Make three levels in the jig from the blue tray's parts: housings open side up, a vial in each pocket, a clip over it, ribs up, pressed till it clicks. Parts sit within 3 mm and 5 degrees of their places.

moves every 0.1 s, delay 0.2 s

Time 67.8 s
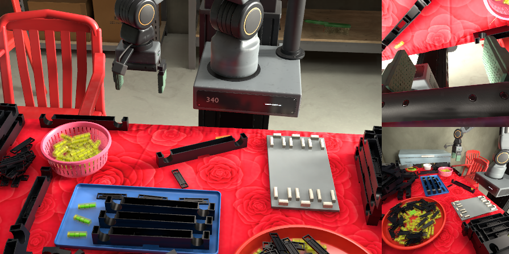C536 R469663517500600501401500515094e518568569

hold
B501500496
B502500486
B504500473
B507500459
R499500500 B509500448
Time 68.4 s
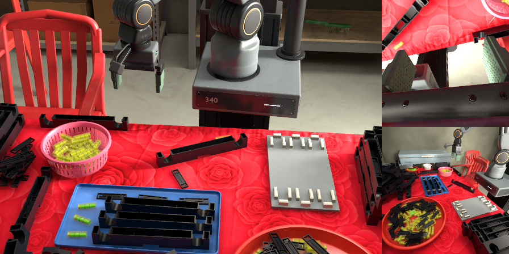C536 R466663519500600501402500519094e517568569

B510499439
B511499432
B512499428
B513499427
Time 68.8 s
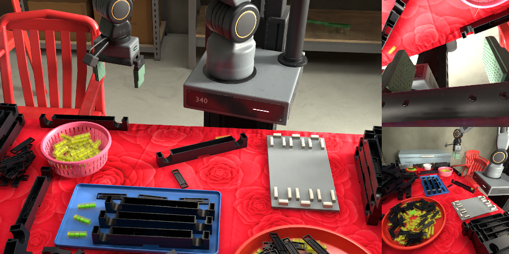C536 R451663528501600500407500536094e511568568

R500500501 B513499428
B512499431
B510499437
B509499445
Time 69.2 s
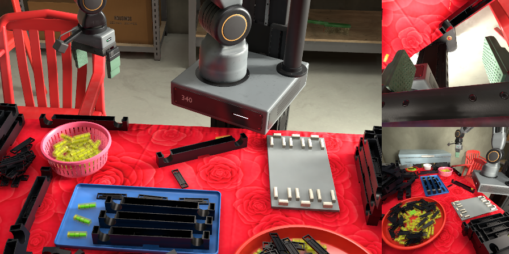C536 R436663543501600500417500556094e503568569

B508500456
R500500499 B506500468
B503500480
hold
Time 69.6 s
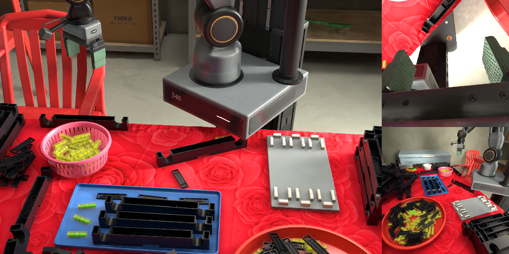C536 R429663554501600500426500567094e499568570

R500500499
R500500499
hold
hold
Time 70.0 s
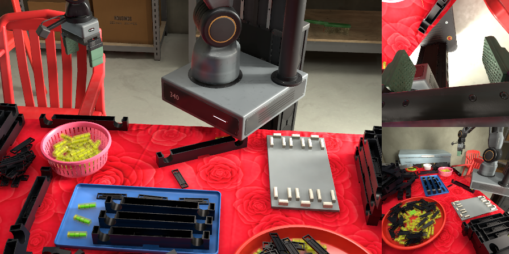C536 R428663555501600500427500568094e498568570

R504502494500503500460
R508504485500506500460
R515507474500509500460
R521511464500511500500
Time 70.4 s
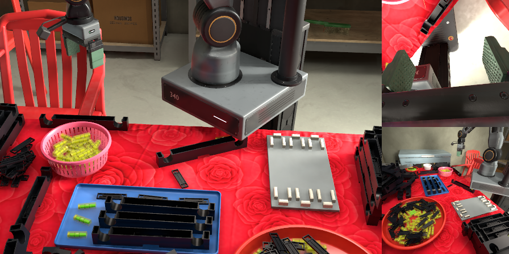C536 R430664551501600500430500571094e499568569

R525513457499512500460
R526513455499512500460
R527513455499512500467
R526513454499512500500
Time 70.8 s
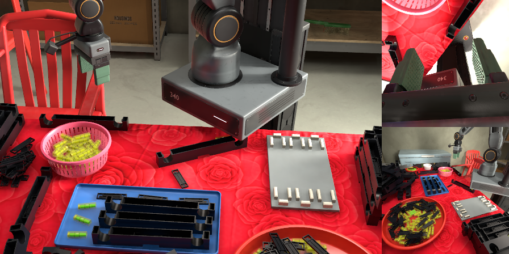C536 R440670534500600501444500583059e500568565

R526514454499512499500
R527514454499512499500
R527513455499512500500
R527513454499512500500
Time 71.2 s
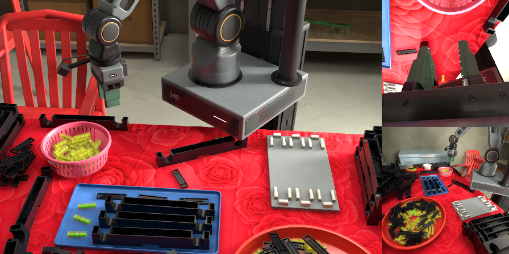C536 R452676514500600500460500592035e499570557

R526514454499513499500
R526514454499513499500
R527514454499512500500
R527514454500512500500
